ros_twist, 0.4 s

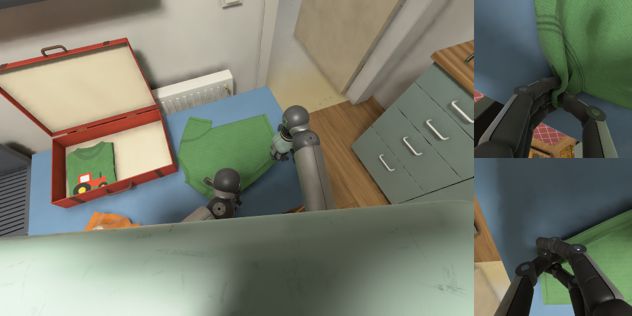R 473 -207 60, -1 0 -100, -28 96 0, 0, tips 0 7 139, 23 -15 138, 0 21 152, -23 -15 138. L 302 9 23, -3 2 -100, 72 -70 -4, 1, tips 0 14 144, 23 3 144, 0 -4 147, -23 4 144. Base. Head -5 64. Camera 115 -6 800, 44 -4 -90, -8 -100 0

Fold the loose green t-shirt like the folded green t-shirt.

right_twist: {linear: {x: 0.000, y: 0.000, z: 0.000}, angular: {x: 0.00, y: 0.00, z: 0.00}}
right_gripper: {position: 0.000}
right_thumb: {thumb_x: 0.000, thumb_y: 0.000, thumb_z: 0.000}
right_index: {index_x: 0.000, index_y: 0.000, index_z: 0.000}
right_middle: {middle_x: 0.000, middle_y: 0.000, middle_z: 0.000}
right_ring: {ring_x: 0.000, ring_y: 0.000, ring_z: 0.000}
left_twist: {linear: {x: 0.033, y: 0.012, z: 0.073}, angular: {x: -0.12, y: 0.09, z: -0.13}}
left_gripper: {position: 0.001}
left_thumb: {thumb_x: 0.000, thumb_y: 0.000, thumb_z: 0.000}
left_index: {index_x: 0.000, index_y: 0.000, index_z: 0.000}
left_middle: {middle_x: 0.000, middle_y: 0.000, middle_z: 0.000}
left_ring: {ring_x: 0.000, ring_y: 0.000, ring_z: 0.000}
cmd_vel: {linear: {x: 0.000, y: 0.000}, angular: {z: 0.000}}
head: {pan: 0.00, tilt: 0.00}
